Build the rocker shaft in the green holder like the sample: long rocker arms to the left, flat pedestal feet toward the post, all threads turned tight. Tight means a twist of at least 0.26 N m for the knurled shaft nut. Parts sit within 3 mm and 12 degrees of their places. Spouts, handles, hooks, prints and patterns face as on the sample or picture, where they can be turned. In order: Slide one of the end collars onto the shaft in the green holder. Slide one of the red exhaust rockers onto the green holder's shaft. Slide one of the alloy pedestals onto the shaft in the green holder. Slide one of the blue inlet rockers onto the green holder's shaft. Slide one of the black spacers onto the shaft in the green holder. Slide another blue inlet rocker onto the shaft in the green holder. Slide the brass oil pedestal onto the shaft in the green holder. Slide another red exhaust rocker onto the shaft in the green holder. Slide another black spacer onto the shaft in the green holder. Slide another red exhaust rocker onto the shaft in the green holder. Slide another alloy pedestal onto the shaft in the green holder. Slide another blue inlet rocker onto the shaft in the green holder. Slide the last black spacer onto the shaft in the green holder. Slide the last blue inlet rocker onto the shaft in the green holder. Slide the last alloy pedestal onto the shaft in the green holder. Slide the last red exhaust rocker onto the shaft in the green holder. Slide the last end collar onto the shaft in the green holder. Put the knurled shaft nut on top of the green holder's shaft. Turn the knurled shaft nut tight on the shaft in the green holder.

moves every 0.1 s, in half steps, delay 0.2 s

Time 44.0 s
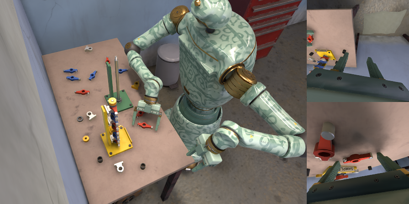C553 R507753399486574435598499478110e485712501 L552713338459591490524500403056e646673342

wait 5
R501498502500500500460
R501498502500500500460
R500498500500500500460
R502498499500500500490
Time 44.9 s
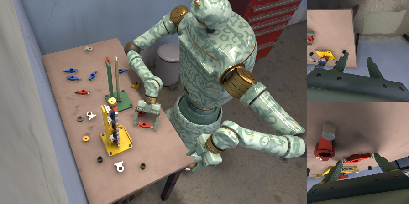C553 R507753400486574435598499478081e485712501 L552713338459591490524500403056e646673342

R502484499501500502490
R501460502500500500490
R498434505500504500500
R493412510500508500500
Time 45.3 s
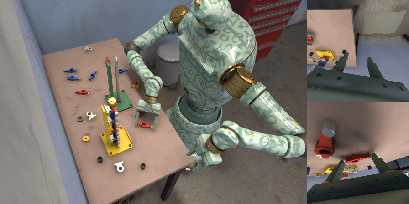C553 R507749400485574435598500478081e484711501 L552713338459591490524500403056e646673342

R487400515500516500500e475454483
R480398523500524500500
R475402527500528500500
R473402528500530500500
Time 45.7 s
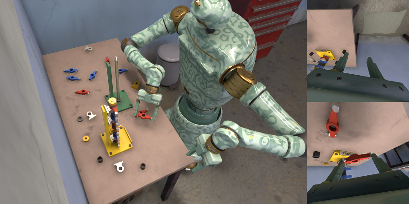C553 R504729403478574437594499467081e479702498 L552713338459591490524500403056e646674342

R471402529501532502500
R471402529501532502500
R472402530500530500500
R472402530500530500500
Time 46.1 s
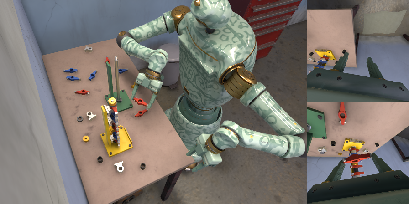C553 R497706409463574444583500444081e474688494 L552713338459591490524500403056e646674342

R472402530500532500500
R471402529500532500500
R471402529500532500500
R472400530500532500500
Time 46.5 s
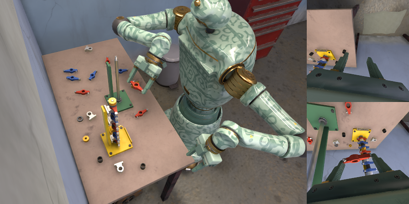C553 R491688415452574453570500429081e471664494 L552713338459591490524500403056e646674342

R467406535501532502500e515396524
R459416541500528500500e514422535
R448438550500522500500e505454550
R437464564500516500500e493492567
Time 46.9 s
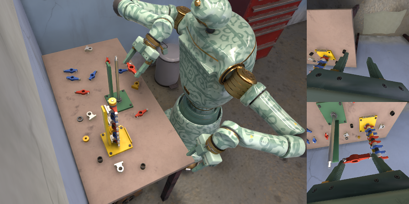C553 R482666423442574466550500414081e474642499 L552713338459591490524500403056e646674342

R436488562501510502500
R450502549
R469506529
R486502513
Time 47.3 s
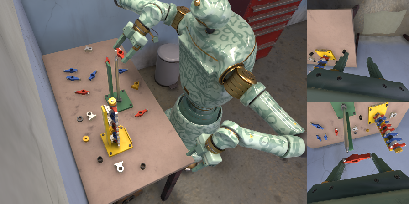C553 R470664435440574470545500411081e472643512 L552713338459591490524500403056e646674342

R497500503500500500500
hold
hold
hold
R499506503
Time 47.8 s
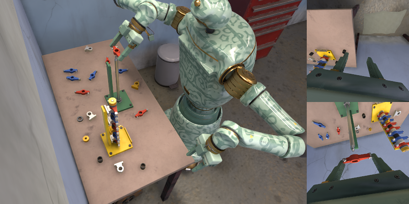C553 R469665436440574470545500411081e472645514 L552713338459591490524500403056e646674342

R496514502500502500500
R496518502
R498518501500502500500
R498524501
R498534501e493530499
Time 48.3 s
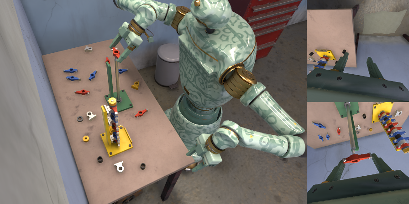C553 R468669436440574471544500410081e471647515 L552713338459591490524500403056e646674342

R500542500e492538497
R500548500
R501564502
R501582502
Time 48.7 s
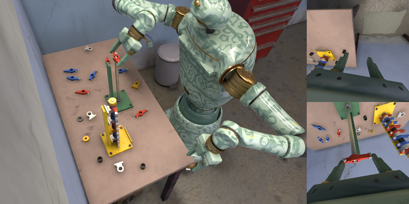C553 R468676436440574471544500410081e469654514 L552713338459591490524500403056e646674342

R500590500500502500500e495572502
R500588500
R500572500
R501552502
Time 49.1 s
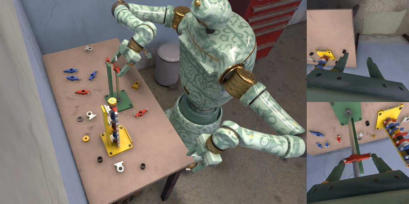C553 R468694436440574471543500410081e469668515 L552713338459591490524500403056e646673342

R501526502
hold
R500498500
hold
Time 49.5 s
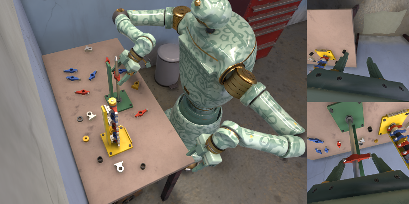C553 R468704436440574471543500410081e469674516 L552713338459591490524500403056e646673342

R500502500
R500524500
R500550500
R498574501
R498590501 L500500500
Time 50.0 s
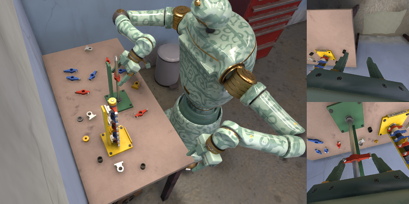C553 R468709436439574471543501410081e470678516 L552713338459591490524500403056e646673342

R498598501
R498600501
R498596501
R497588499
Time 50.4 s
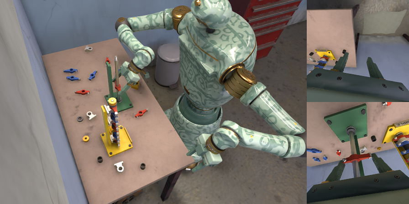C553 R468730436440574471543501410081e473692518 L552713338459591490524500403056e646673342

R497566499
R497542499
R498518501
hold
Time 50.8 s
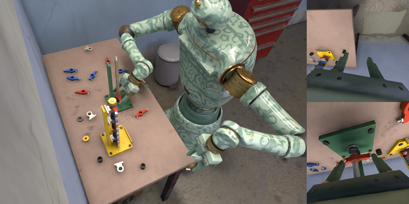C553 R469745436440574471544501410081e477700520 L552713338459591490524500403056e646673342

hold
R497502499500500500526
hold
hold
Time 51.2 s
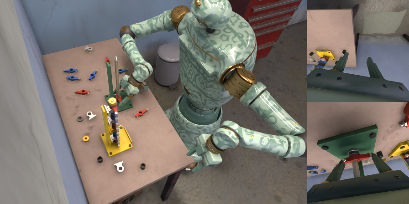C553 R469745436440574471544500410081e477701520 L552713338459591490524500403056e646673342

R500500500
R514494507
R537490518
R541486541500504500500e504504523
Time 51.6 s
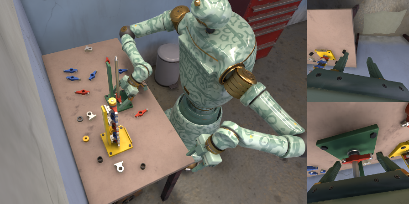C553 R468746436440574471544500410107e477701520 L552713338459591490524500403056e646673342

R526486567500508500500e504494547
R497488585500512500500e506484572
R465494591500516500500e509474586
R445496591500518500500e511464592
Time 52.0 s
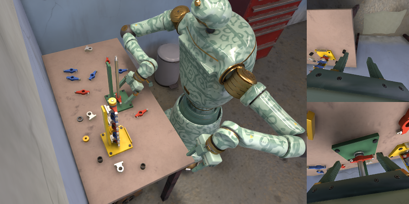C553 R474742449438574474539500408107e478700530 L552713338459591490524500403056e646673342

R439496592500516500500e517460591
R440498591500516500500e524458586
R440498591500516500500
R440496589500518500500
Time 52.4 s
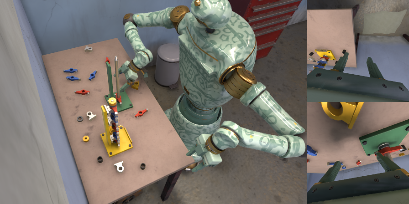C553 R462742469436574481528500404107e482692549 L552713338459591490524500403056e646674342

R440498589500518500500
R440498591500516500500
R440496591500516500500
R440496591500518500500
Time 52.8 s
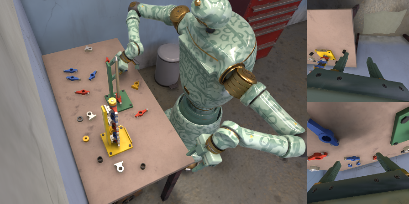C553 R449742488434574489515500401107e490684564 L552713338459591490524500403056e646673342

R440498589500518500500
R440496589501516502500
R441496588501516502500
R442496590500516500500
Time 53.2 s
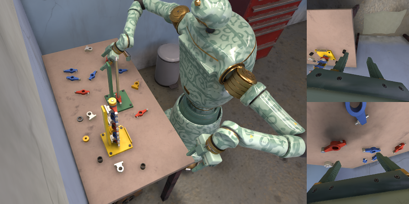C553 R437742505433574497504499400107e497677573 L552713338459591490524500403056e646673342

R440498591500516500500
R441498588500516500500
R441496586500516500500
R448496579500516500500
